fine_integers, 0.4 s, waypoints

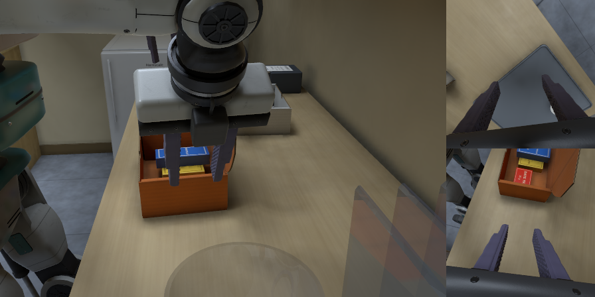R 482 -316 164, -9 52 -85, 98 18 0, 44. L 364 499 134, 9 5 -99, -87 48 -6, 74. Base. Camera 503 -768 401, 3 91 -41, 100 -3 0
48224,-31643,16370,-17039,-20547,-4957,4353,36434,49945,13442,-15436,26121,-77,7440,0,0,0

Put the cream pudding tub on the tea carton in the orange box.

48233,-31653,16356,-17041,-20551,-4945,4353,35509,63927,11990,-19385,24537,74,7440,2,-7,-3
